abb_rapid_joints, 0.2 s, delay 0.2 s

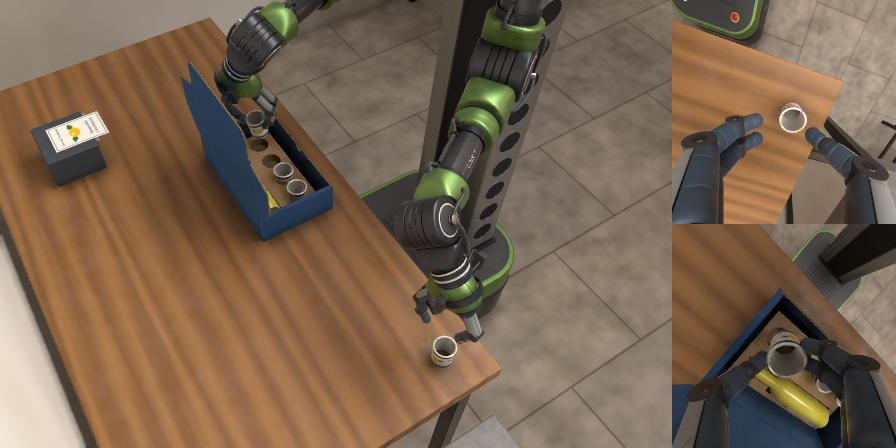R joints -26 5 89 -32 -88 -115, 457 -87 112, -21 0 -98, -72 67 15, 32, tips 0 -23 144, 12 25 146, -12 25 146. L joints 32 5 86 -38 -80 -107, 409 509 104, -3 -2 -100, -22 98 -1, 46, tips 0 32 145, 12 -31 146, -12 -31 147. Torso joints 787. Base. Camera 857 865 1099, -32 -51 -80, -85 53 1
T_ROB_R: MoveAbsJ [-26.0,4.7,88.9,-31.5,-88.1,-115.2], vmax, fine, tool0;
T_ROB_R: g_MoveTo 31.7;
T_ROB_R: Set_thumb [0.0,-23.5,144.2];
T_ROB_R: Set_index [11.5,25.4,146.3];
T_ROB_R: Set_middle [-11.5,25.2,146.3];
T_ROB_L: MoveAbsJ [32.5,5.0,86.4,-37.9,-79.9,-107.3], vmax, fine, tool0;
T_ROB_L: g_MoveTo 45.6;
T_ROB_L: Set_thumb [0.0,31.9,145.0];
T_ROB_L: Set_index [11.5,-30.8,146.5];
T_ROB_L: Set_middle [-11.5,-30.8,146.7];
Set_torso [787.0];
Set_base [0.0,0.0,0.0];

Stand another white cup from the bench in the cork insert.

T_ROB_R: g_MoveTo 17.3;
T_ROB_R: Set_thumb [0.0,-4.8,137.5];
T_ROB_R: Set_index [11.5,7.8,140.6];
T_ROB_R: Set_middle [-11.5,7.5,140.5];
T_ROB_L: MoveAbsJ [34.6,5.5,85.9,-38.0,-78.7,-105.7], vmax, fine, tool0;
T_ROB_L: g_MoveTo 45.9;
T_ROB_L: Set_thumb [0.0,32.0,145.0];
T_ROB_L: Set_index [11.5,-31.3,146.4];
T_ROB_L: Set_middle [-11.5,-30.2,146.7];
Set_base [-0.1,-0.1,0.0];
